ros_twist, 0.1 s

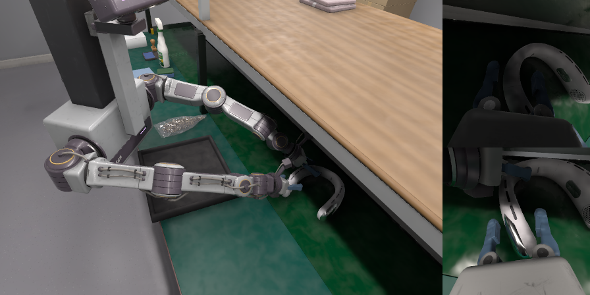R 619 85 36, 57 66 -49, 81 -55 21, 59. L 695 183 36, 83 6 -56, 21 -95 21, 55. Base. Camera 566 -588 757, -21 72 -66, 96 28 0

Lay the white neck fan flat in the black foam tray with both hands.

right_twist: {linear: {x: 0.000, y: 0.000, z: 0.000}, angular: {x: 0.00, y: 0.00, z: 0.00}}
right_gripper: {position: 0.019}
left_twist: {linear: {x: 0.000, y: 0.000, z: 0.000}, angular: {x: 0.00, y: 0.00, z: 0.00}}
left_gripper: {position: 0.015}
cmd_vel: {linear: {x: 0.000, y: 0.000}, angular: {z: 0.00}}
